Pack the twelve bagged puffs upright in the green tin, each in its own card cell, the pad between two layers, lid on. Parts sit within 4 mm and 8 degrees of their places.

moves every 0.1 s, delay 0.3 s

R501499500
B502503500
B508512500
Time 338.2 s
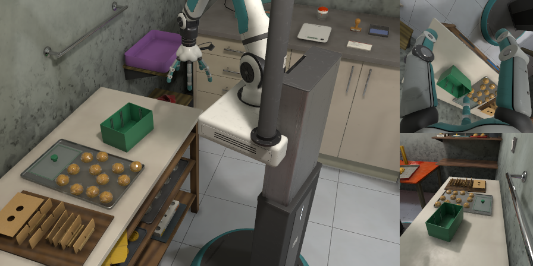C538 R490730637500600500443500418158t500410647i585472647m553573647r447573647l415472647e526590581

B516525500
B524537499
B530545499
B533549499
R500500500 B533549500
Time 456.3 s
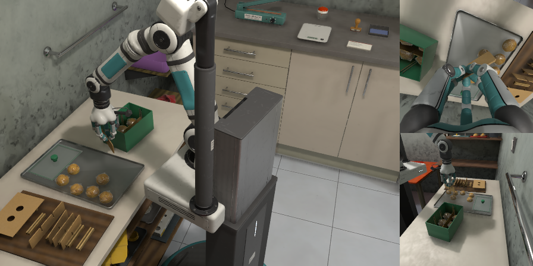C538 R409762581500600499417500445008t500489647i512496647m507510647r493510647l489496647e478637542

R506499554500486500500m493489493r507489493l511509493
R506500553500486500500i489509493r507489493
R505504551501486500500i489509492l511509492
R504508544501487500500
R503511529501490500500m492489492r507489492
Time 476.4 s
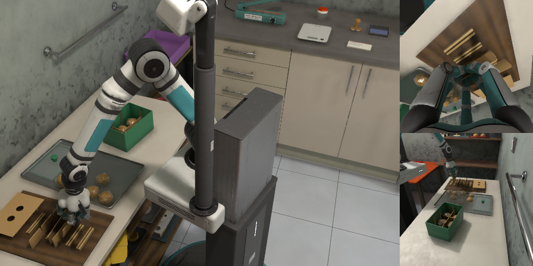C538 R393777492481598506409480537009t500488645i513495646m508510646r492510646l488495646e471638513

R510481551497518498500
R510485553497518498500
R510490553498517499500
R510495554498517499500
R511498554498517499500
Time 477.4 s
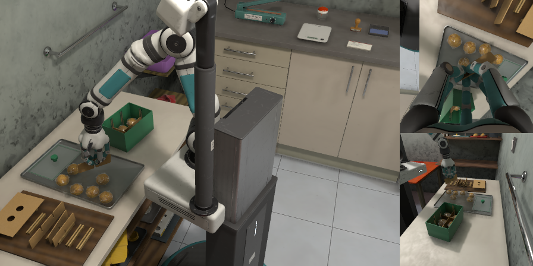C538 R404762543489599503447492584009t500488645i513495646m508510646r492510646l488495646e486633528

R510500554499517498500
R510500554499517498500
R510500555499517498500
R511499555500517499500
R511499554500517499500
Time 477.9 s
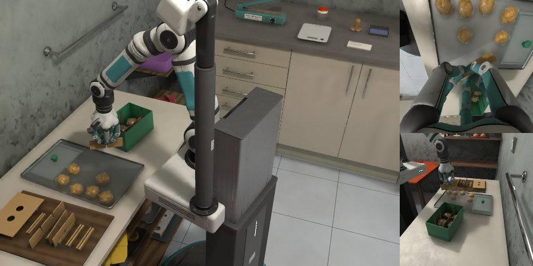C538 R410762575493600502479497598009t500488645i513495646m508510646r492510646l488495646e483634538

R511499554499516498500
R510499554499516498500
R510499554500517498500
R511499554500517498500
R511499554500517499500
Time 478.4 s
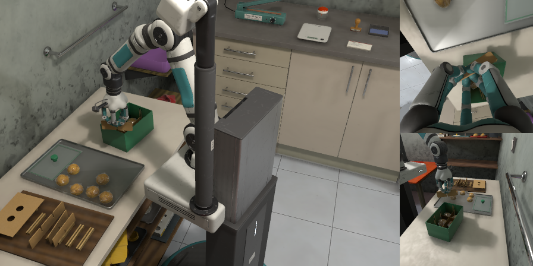C538 R416762605496600500510500600009t500488645i513495646m508510646r492510646l488495646e478639551

R510502551500517499500
R509507545500516498500
R507510533500513499500
R504512518501510500500
R502509506501506500500
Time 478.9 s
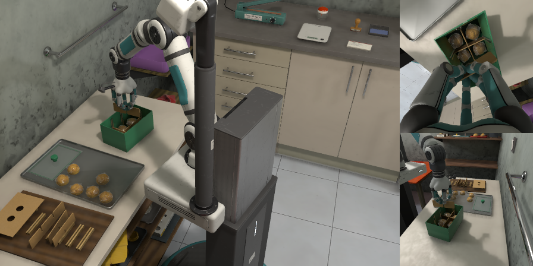C538 R421762630499600500538501593009t500488645i513495646m508510646r492510646l488495646e475645563

hold
hold
hold
hold
hold
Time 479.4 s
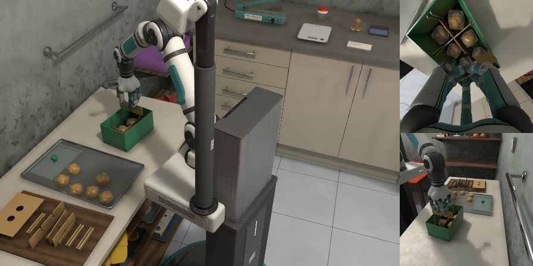C538 R423767640500600500552500585009t500488645i513495646m508510646r492510646l488495646e473650570

hold
hold
R501499499
hold
hold
R501499499
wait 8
R500503499500500499500
R500507499
R500509500
R501508500
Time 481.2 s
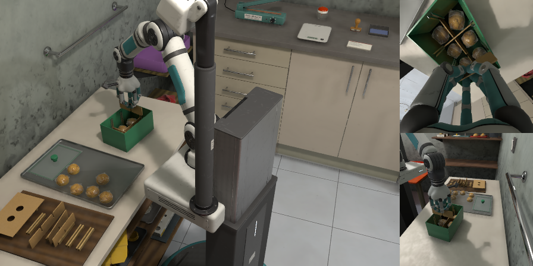C538 R423767640500600500552500586009t500488645i513495646m508510646r492510646l488495646e473650570

R501508500
R501508500
R501507500
R501506499
R501504499
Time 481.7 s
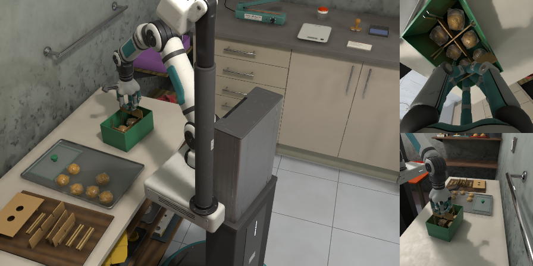C538 R422772640501600500552500586009t500488645i513495646m508510646r492510646l488495646e471652571

hold
hold
hold
hold
hold
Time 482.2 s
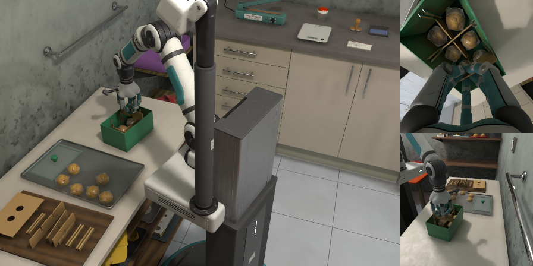C538 R422775640501600500552500586009t500488645i513495646m508510646r492510646l488495646e471653572

hold
R501506500
R501514500
R501523500
R501527499
R501524499
R501517499
R501511499
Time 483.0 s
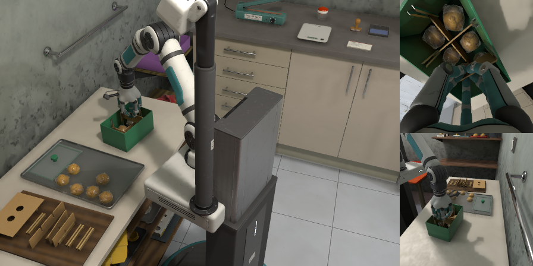C538 R422784640501600500552500586009t500488645i513495646m508510646r492510646l488495646e468657576

R501512499
hold
hold
hold
hold
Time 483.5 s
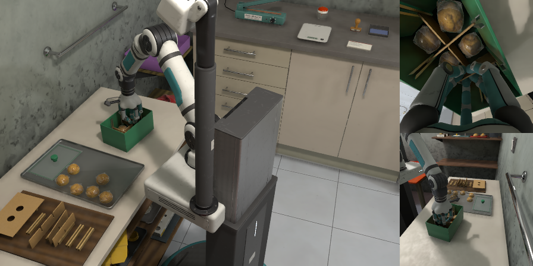C538 R422790640501600500552500586009t500488645i512495645m508510646r492510646l488495646e467659578

hold
hold
R501499500
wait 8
Rt500499500i498502499m498498498r501498498l502502498
Rt500496501i502501501m501502500r499502500l497501500
Rt500492502i506499501m504506501r496506501l493499501
Rt500492502i507499501m504506501r496506501l493499501
Rt500495501i508499501m504505501l493499501
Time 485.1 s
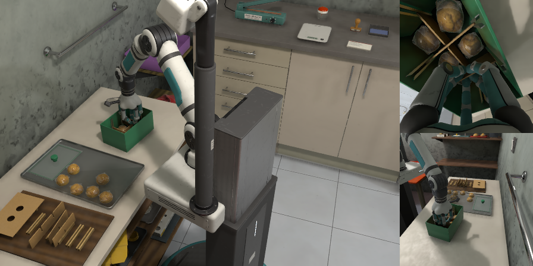C538 R422790640501600500552500586010t500488645i513494645m508511646r492511646l488494646e467660578

Rt500498500i504500501
Rm501501500r499501500l499500500
hold
hold
R501501499
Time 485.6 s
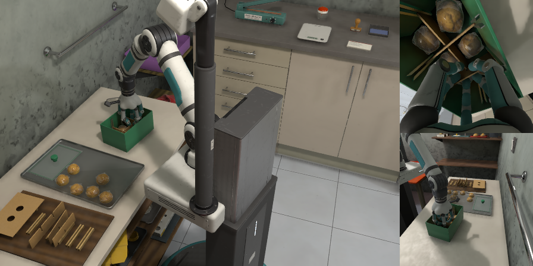C538 R422790640501600500552500586026t500479647i520494647m512517647r488517647l480493647e467660578

R501501498
R500501498
R500496498
R500491498
R501486499
R501485500
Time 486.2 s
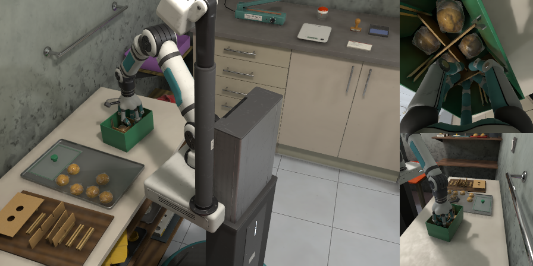C538 R422791639501600500552500586026t500479647i521494647m512517647r488517647l480493646e467660578

R501488500
hold
hold
R500500499
R498499496
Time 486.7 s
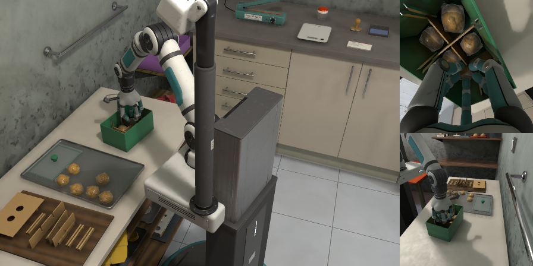C538 R422785639501600500552500586026t500479647i521494647m512517647r488517647l480493646e468657576

R497500493
R497503494500500501500
R499506496
R500507498
R500508499
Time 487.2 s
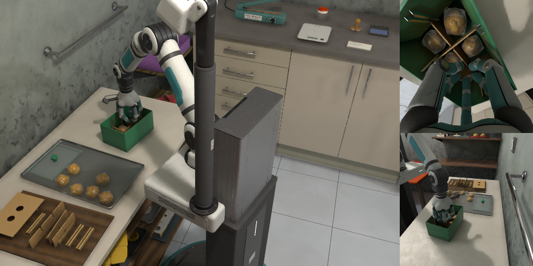C538 R421785637500600500552500586026t500479647i521494647m512517647r488517647l480493646e467657575

R500510499
R501511499
R501511499m501502501r499502501
R501511499
R501510499
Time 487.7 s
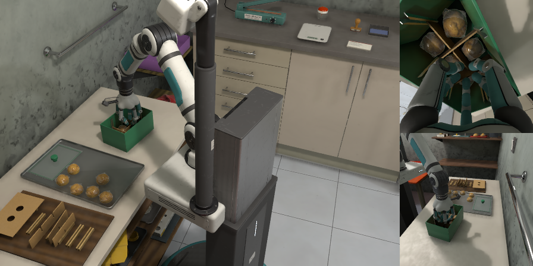C538 R421789637500600500552500586025t500479647i521494647m512516646r488516646l480493646e466658576

R501509499m501502502
Rr499503502
Rm502502502
R501503499m502502502
R501502499t500498501m502503502
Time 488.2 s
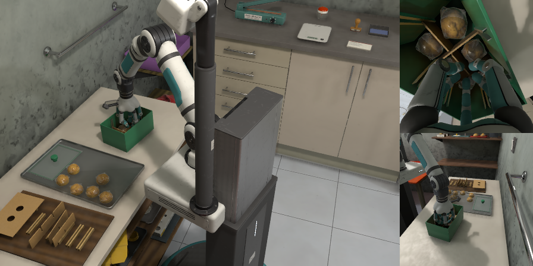C538 R420792637500600500552500586024t500480646i521494647m512516646r488516646l480493646e466660577

hold
Rm503503501r499503501
R502502499
hold
Rt500497501
R501501499m503502502r498502502l499500501
R501496499t500494500i502499499m505504501r496505501l497499500
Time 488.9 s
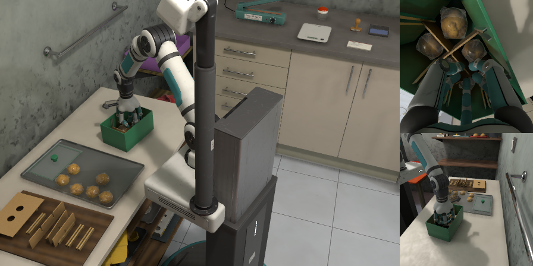C538 R421791637500600500552500586026t500480646i521494647m512518646r488518646l480493646e466660577

R501489499t500494500m505505501
R500474500t500498500i502499500m502502500r498502500
R501460500t500501500m499499499r500499499
R501452500m498498499r501498499
R501451499m498498499
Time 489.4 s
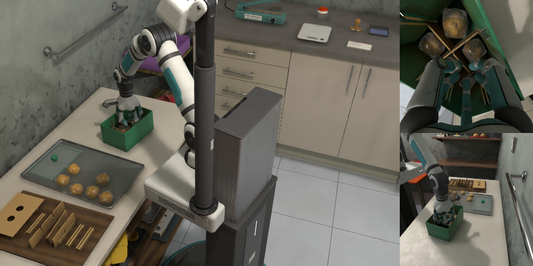C538 R420786637500600500552500586037t500474647i522493646m517522647r485522647l477493646e467657575

R500460500
R500473500
R501486500
hold
R501498500
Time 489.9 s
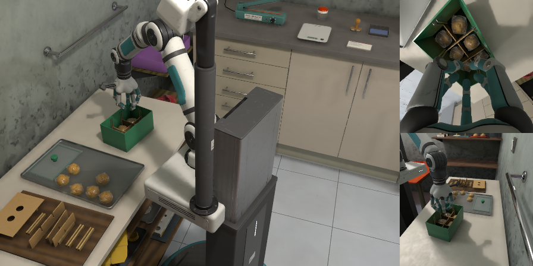C538 R420765637500600500552500586033t500476647i523493647m515519646r486520647l477493646e473649568

hold
hold
R497500494t500499500i501500500m500501500r499500500l499500500
R492501487500500501500t500496500i505498500m502504500r497503500l496499500
R484501476501500501500t500492500i508497500m504507500r495506500l493498500
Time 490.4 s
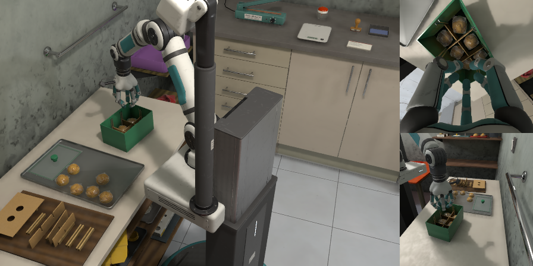C538 R420763637500600500552500586033t500476647i523493647m515519646r486520647l477493646e473648567

R477501467501501502500t500490500i510497500m506508500r494508500l490497500
R473502460501501502500t500489500i511497500m507509500r494509500l489496500
R471502457501501503500t500489500i511496500m507509500r493509500l489496500
R470502456t500493500i508497500r495507500l492497500
R470502457500501503500
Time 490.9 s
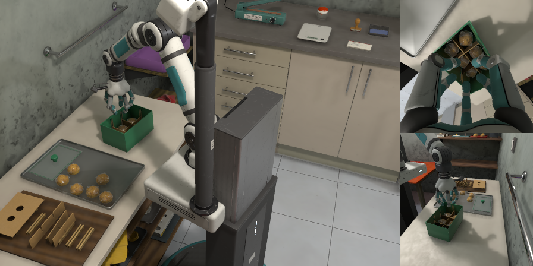C538 R410765623498600501553500585053t500465647i533490647m520528646r480527646l468490646e471646561

R470502457500501503500r499502500
R470502457500501503500
R470502457500501503500
R471503457
R471503457500501502500
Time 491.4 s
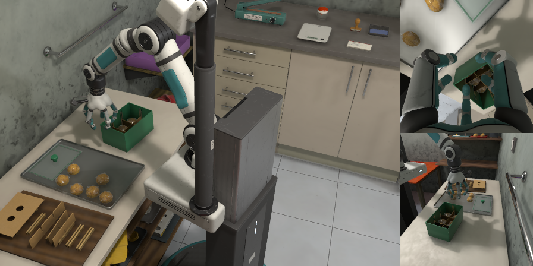C538 R393766600493600503554501584069t500458647i540487647m525534646r475534647l460487646e466645552

R470502458501501503500
R470501458501500504500
R470502457500500503500
R470502457500501503500
R471502457500501503500
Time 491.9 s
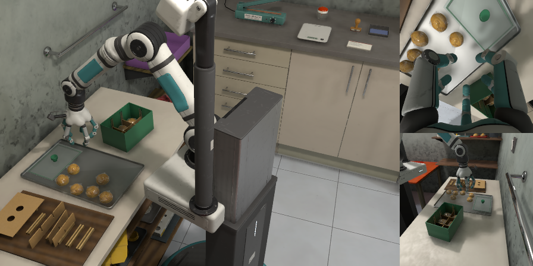C538 R376768577489599505555502583069t500458647i541487647m525534646r475534647l460487646e459646543

R471501458500501503500
R471502458500501503500
R470502457500501503500
R470503457500501503500
R471505458500501503500
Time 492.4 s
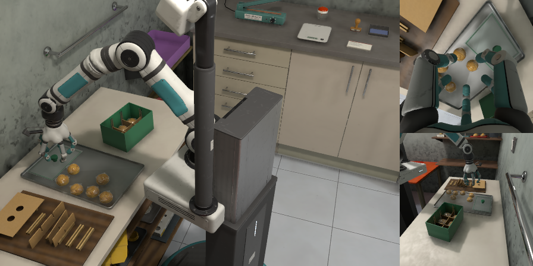C538 R358769554485599506557504582069t500458647i541487647m525534646r475534647l460487646e451650535

R472508458501501503500
R472512459501500503500
R472516460500500504500
R473520461500501504500
R475523463501501504500
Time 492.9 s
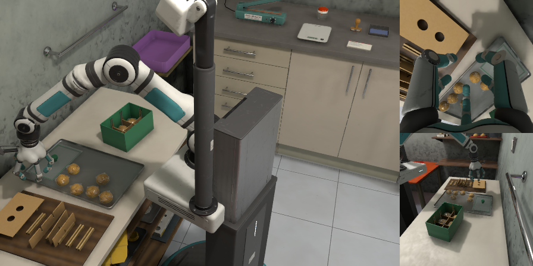C538 R342774532481598507558505581069t500458647i541487647m525534646r475534647l460487646e441659526

R477526466501501504500
R480525471500501504500
R486519479500500503500
R492511488500500503500
R497505494
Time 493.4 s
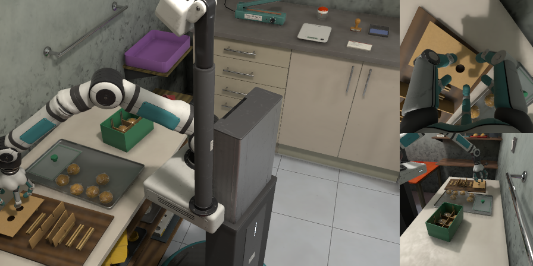C538 R327787513475596509559508580069t500458647i541487647m525534646r475534647l460487646e430673516

hold
hold
hold
hold
hold
hold
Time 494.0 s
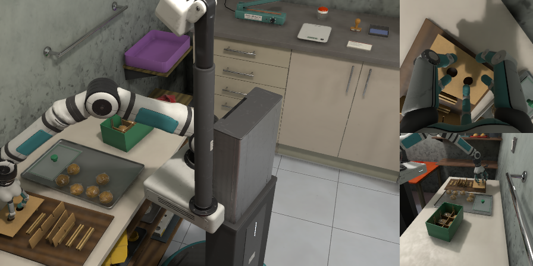C538 R325790509473596509559509580069t500458647i541487647m525534646r475534647l460487646e428677515

R502498501
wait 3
R501503502
R500507504
R499509504
R498509503
R498508502500500500500
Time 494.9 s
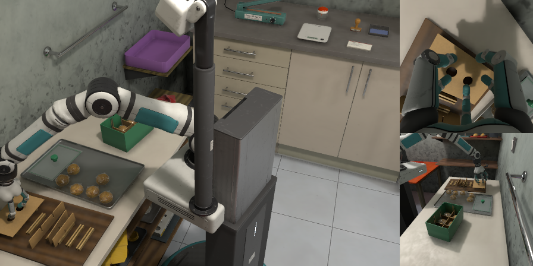C538 R325791510473596509559509580069t500458647i541487647m525534646r475534647l460487646e428677515

R499506501
hold
R501500500
hold
hold
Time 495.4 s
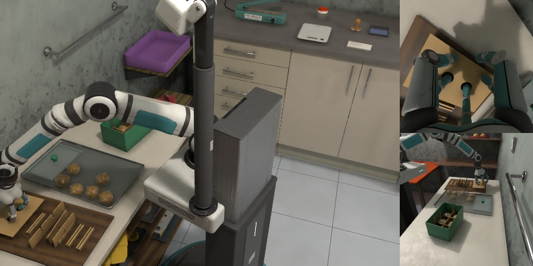C538 R323796511473596509559509580069t500458647i541487647m525534646r475534647l460487646e426681515

hold
R502499500t500501500i499501500m499499500r501499500l501500500
R503499500t500505500i495502500m497496500r503496500l504502500
R504499500t500508500i492503500m495494500r504493500l507503500
R504499499t500510500i490503500m494492500r506492500l510503500
R504499499t500502499i497501499m498498499r502498499l503501499
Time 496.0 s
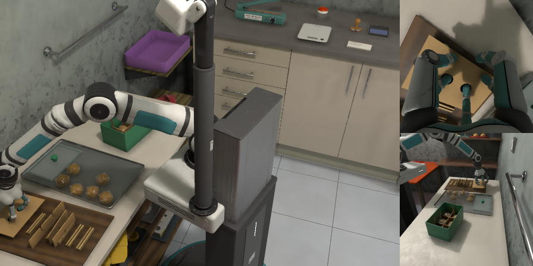C538 R324796511473596509559509580066t500459647i539487647m524533646r476533646l461487646e426681515

R504499499t500505498i493502498m496494498r504494498l507502498
R504500500t500505499i494502498m496495498r504495498l506502498
R504499500
R503499500
R503500499t500502500i498501500m498498500r501496500l503502500
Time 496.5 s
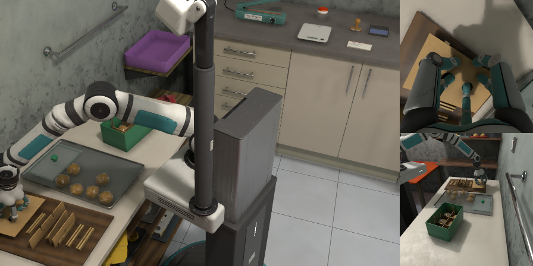C538 R325797511473596509559509580045t500469645i529491645m518525645r482525645l470490645e426680515

Ri498501500
Rm499498500r501496499l504502499
Ri498500500
hold
R501498501
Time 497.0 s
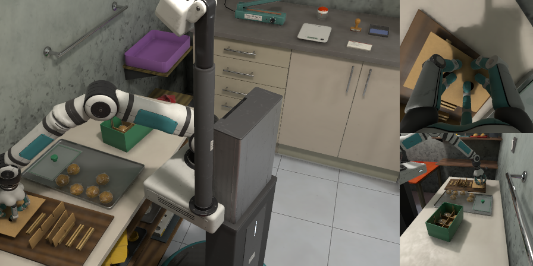C538 R326797510473596509559509580038t500473645i525492645m515521645r485524645l473489645e427679515

R501493501
R502485502
R506474507500500499500i501500500l501503499
R510466514500501498500m500501500
R517464525499502498500
R522465533498502497500
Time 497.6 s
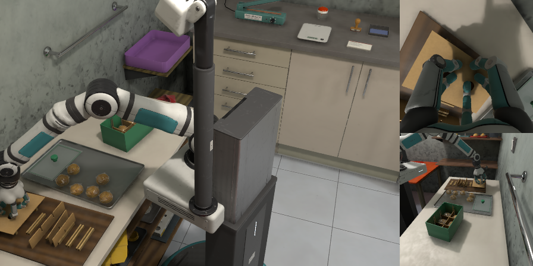C538 R327791511474596509559509580038t500473645i524492645m515521644r485524645l474489645e429675516

R526467539498502497500m500499500l502503499
R527471540499502497500i499500500
R528475542500502497500
R529479543500502498500
R531484544500502499500
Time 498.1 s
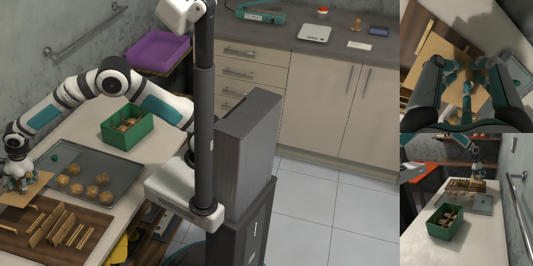C538 R337775527478597507561508578038t500473645i525492645m515521644r485524645l473489645e437663522

R531487545500502499500
R531491546500502499500i501500500m500501500
R531495546500502500500
R532498546501502500500l501502499
R532498546501503500500
